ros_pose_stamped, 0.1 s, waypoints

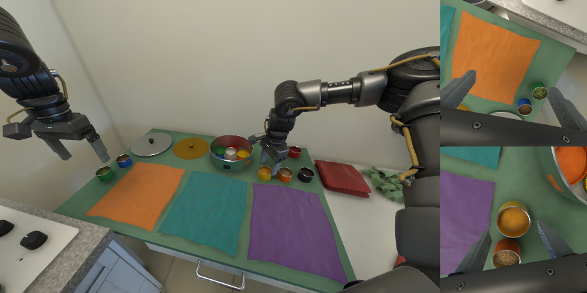R 505 -319 906, 0 0 -100, 100 5 0, 71. L 530 272 1061, 0 0 -100, 34 94 -1, 110. Base. Head -14 37. Camera 134 -21 1333, 77 -20 -61, -25 -97 0
right_pose: {position: {x: 0.5048, y: -0.3194, z: 0.9061}, orientation: {x: 0.690, y: 0.723, z: -0.002, w: 0.000}}
right_gripper: {position: 0.0706}
left_pose: {position: {x: 0.5304, y: 0.2717, z: 1.0606}, orientation: {x: -0.170, y: -0.985, z: 0.002, w: 0.002}}
left_gripper: {position: 0.1100}
base: {forward: 0.0000, left: 0.0000, turn_left: 0.000}
head: {pan: -0.248, tilt: 0.650}

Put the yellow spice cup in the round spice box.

right_pose: {position: {x: 0.5045, y: -0.3207, z: 0.8701}, orientation: {x: 0.693, y: 0.721, z: 0.001, w: -0.002}}
left_pose: {position: {x: 0.5305, y: 0.2720, z: 1.0604}, orientation: {x: -0.170, y: -0.985, z: 0.002, w: 0.002}}
head: {pan: -0.239, tilt: 0.646}
